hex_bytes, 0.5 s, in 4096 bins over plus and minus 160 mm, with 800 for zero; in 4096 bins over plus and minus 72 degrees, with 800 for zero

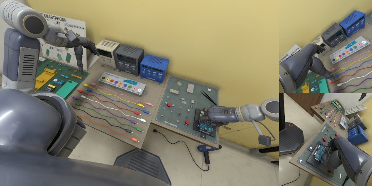R 334 539 184, -3 100 1, -95 -3 32, 5, tips 18 33 107, 18 61 108, 6 44 73, -10 41 64, -21 39 59. L -229 335 407, 0 100 0, -37 0 -93, 96, tips 15 12 123, 21 -106 124, 4 -106 125, -13 -107 122, -28 -104 102. Base. Camera 571, 0 83 56, 100 0 0

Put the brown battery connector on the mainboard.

861C7982B80182A36AF458008008008008008008017F08128007FE812800800800800800800800800800000800800800800800800800800800800800800800800800800800800
